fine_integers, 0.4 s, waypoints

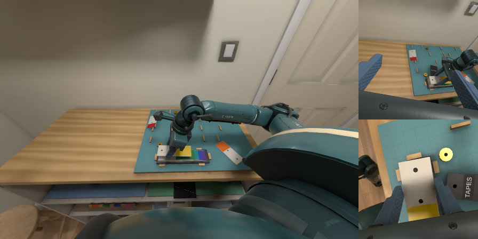R 370 -158 74, 18 31 -93, 87 -49 1, 49. L 344 134 422, 63 -66 -41, -72 -70 3, 110. Base. Head -31 40. Camera 102 -44 467, 66 -39 -64, -51 -86 0
37002,-15776,7367,-25258,-14775,-4773,4885,34424,13363,42194,21421,-8814,13677,11000,0,0,0,-5373,6977

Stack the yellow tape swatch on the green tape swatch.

36962,-15864,6548,-24866,-15304,-4704,3639,34426,13363,42190,21422,-8813,13675,11000,-3,3,2,-5344,6986
